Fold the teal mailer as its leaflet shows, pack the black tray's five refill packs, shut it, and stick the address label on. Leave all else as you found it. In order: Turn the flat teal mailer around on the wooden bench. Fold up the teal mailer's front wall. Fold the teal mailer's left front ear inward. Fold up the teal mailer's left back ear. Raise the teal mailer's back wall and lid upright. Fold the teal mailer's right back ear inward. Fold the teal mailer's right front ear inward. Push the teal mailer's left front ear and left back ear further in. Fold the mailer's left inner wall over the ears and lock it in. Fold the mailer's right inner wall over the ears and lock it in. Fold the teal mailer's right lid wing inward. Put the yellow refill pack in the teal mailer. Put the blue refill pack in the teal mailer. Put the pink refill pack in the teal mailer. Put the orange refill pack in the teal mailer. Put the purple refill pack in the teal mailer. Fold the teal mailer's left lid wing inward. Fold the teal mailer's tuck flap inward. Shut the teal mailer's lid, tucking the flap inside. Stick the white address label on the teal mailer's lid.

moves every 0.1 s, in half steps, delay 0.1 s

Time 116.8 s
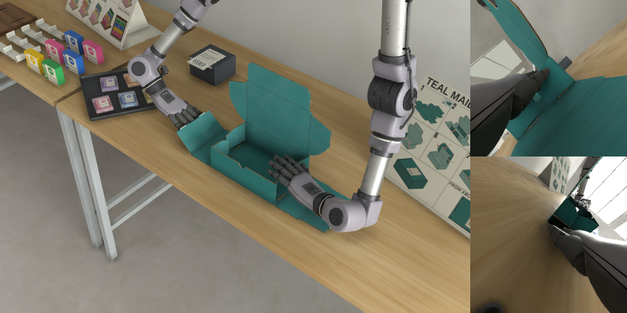C543 R458780588512599491578485440027t555604574i530643597m505649607r480643599l456622585e478683633 L535777515458579544539560430030t556396574i530356595m505346602r480355598l455376583e587690510

R546474464499500498500m500501498 Ll501504505
R534470475501500502500r500502498 Ll502506507
R521482487m500503496 Li497520519l502505506
Rm500505494r500502498 Ll502506507
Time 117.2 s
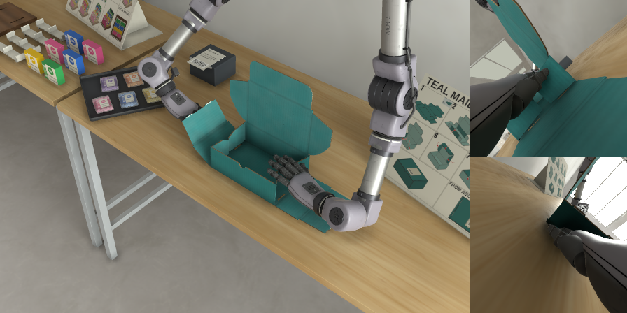C543 R463776583511599491578486439027t555604574i530643597m505649606r480644598l456622585e484683636 L534777514457579543539559429029t555395574i530358598m505346602r480355598l455376583e587690510

Rm500505494 Lt495499500l502506507
Rm500505494 Li497518516l502506507
Lt498500500i497517516l502506506
Rr500499501 Li497517515l502507507
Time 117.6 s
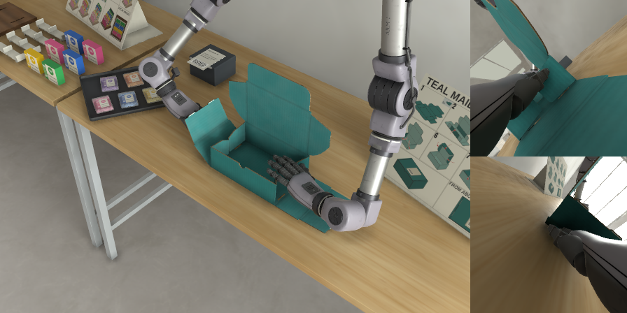C543 R463776583511599491578486439029t555604574i530643597m505653602r480645597l456622585e484683636 L534777514457579543538559429029t555396574i530358598m505346602r480355598l455376583e587690510

Lt496499500l502506506
R507492502501500502500m500503497 Lt497499500l502507507
R517474493504500505500 Li498515513l502506506
R525460484506500505500m500503497 Lt497499501l502507507
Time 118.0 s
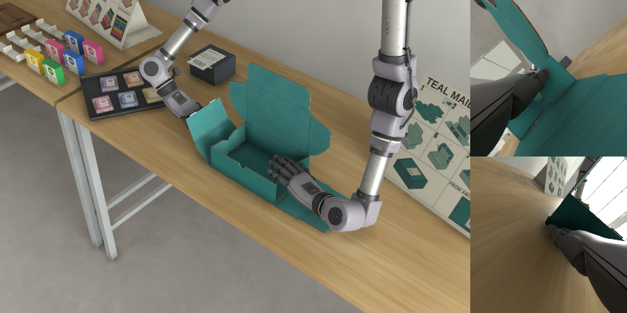C543 R465773582509599493579488439029t555604574i530643597m505654602r480644598l456622585e486682638 L534777514457579543538559429028t556396574i530360600m505346602r480355598l455376584e587690510

R530460480506500505500 Li498514512l502506505
R527468483504500505500 Li498513512l502506506
R518482491 Li498513512l502504504
Li498514513l502505504
